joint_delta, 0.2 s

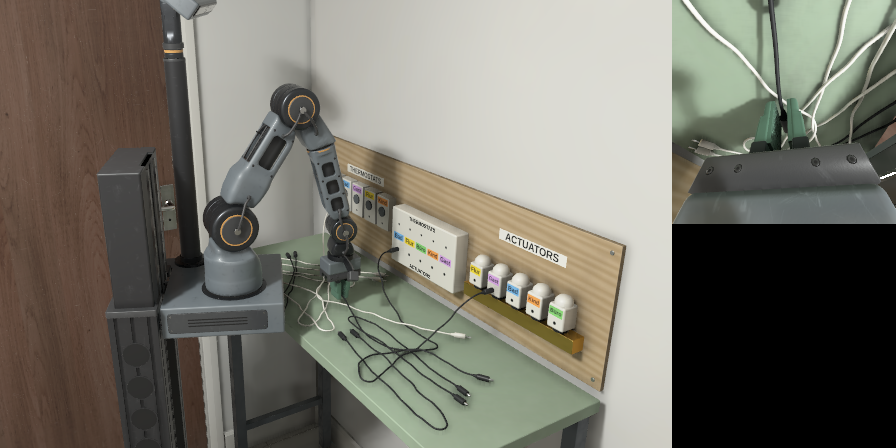R joints -17 26 140 8 15 -103, 331 90 40, -2 3 -100, -92 -39 0, 12. Torso joints 576. Base. Camera 158 -1516 837, 9 93 -35, 99 -10 0

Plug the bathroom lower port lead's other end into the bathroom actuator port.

R530408499470592531488 B500500500
